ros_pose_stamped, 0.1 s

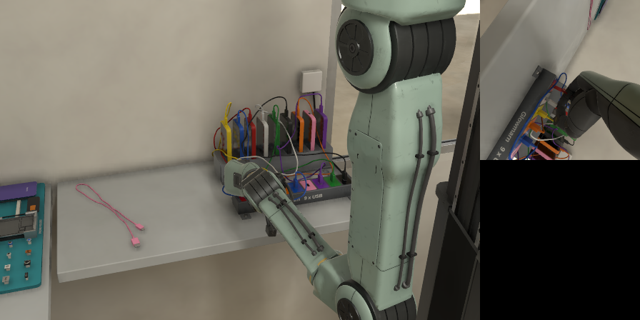R 212 -517 928, -49 -82 -29, 87 -47 -14, 0, tips 22 50 129, 25 64 131, 8 54 75, -14 52 67. Camera 285 672 1612, -2 -88 -47, -100 2 -1
pose: {position: {x: 0.2122, y: -0.5172, z: 0.9278}, orientation: {x: 0.667, y: 0.450, z: -0.537, w: 0.254}}
gripper: {position: 0.0000}
thumb: {thumb_x: 0.0224, thumb_y: 0.0502, thumb_z: 0.1287}
index: {index_x: 0.0250, index_y: 0.0636, index_z: 0.1309}
middle: {middle_x: 0.0082, middle_y: 0.0544, middle_z: 0.0755}
ring: {ring_x: -0.0135, ring_y: 0.0516, ring_z: 0.0670}

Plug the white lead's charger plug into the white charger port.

pose: {position: {x: 0.2130, y: -0.5167, z: 0.9257}, orientation: {x: 0.665, y: 0.452, z: -0.537, w: 0.253}}
thumb: {thumb_x: 0.0283, thumb_y: 0.0788, thumb_z: 0.1069}
index: {index_x: 0.0320, index_y: 0.0356, index_z: 0.1080}
middle: {middle_x: 0.0081, middle_y: 0.0543, middle_z: 0.0748}
ring: {ring_x: -0.0136, ring_y: 0.0524, ring_z: 0.0670}
